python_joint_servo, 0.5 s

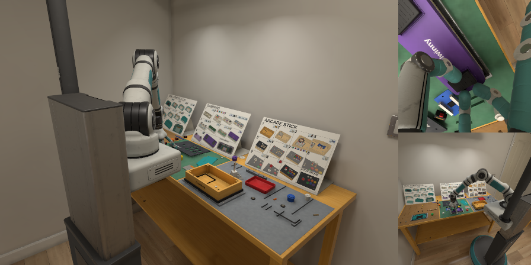R joints -47 55 85 -1 39 -35, 474 447 896, 2 0 -100, 12 99 0, 23, tips 0 -20 133, 106 -35 135, 12 16 133, -11 16 133, -102 -33 138. Torso joints 793. Base. Camera -334 -662 1465, 69 66 -31, 69 -72 1
arm.servo_j([-0.828, 0.957, 1.480, -0.019, 0.688, -0.603])
arm.gripper.move(0.023)
arm.move_thumb(0.000, -0.020, 0.133)
arm.move_index(0.106, -0.035, 0.135)
arm.move_middle(0.012, 0.016, 0.133)
arm.move_ring(-0.011, 0.016, 0.133)
arm.move_little(-0.102, -0.033, 0.138)
torso.move(0.793)
base.move(0.000, 0.000, 0.000)

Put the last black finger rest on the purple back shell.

arm.servo_j([-0.827, 0.956, 1.481, -0.020, 0.688, -0.604])
arm.gripper.move(0.026)
arm.move_thumb(0.000, -0.022, 0.133)
arm.move_index(0.106, -0.034, 0.136)
arm.move_middle(0.012, 0.017, 0.133)
arm.move_ring(-0.012, 0.017, 0.133)
arm.move_little(-0.103, -0.033, 0.137)
